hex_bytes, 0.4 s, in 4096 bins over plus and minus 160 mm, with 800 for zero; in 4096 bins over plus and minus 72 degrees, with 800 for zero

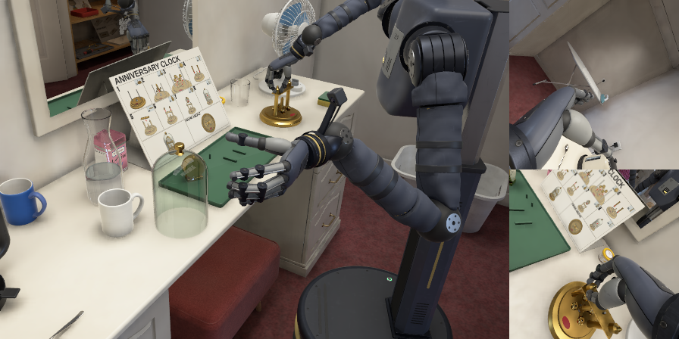R 118 627 1657, 0 100 0, -100 0 2, 9, tips 15 35 124, 24 59 126, 6 59 125, -10 40 63, -21 39 57. L -12 372 671, -99 -12 -11, -10 -10 99, 96, tips 15 12 123, 21 -106 124, 4 -106 125, -13 -107 122, -28 -104 102. Camera 762, 3 51 86, 100 -5 0

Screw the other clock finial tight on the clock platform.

80480C802800807B94FFF80782A7ED7FC7E37F88077DD7F28028047DB7FB8087DD800800800800800800000800800800800800800800800800800800800800800800
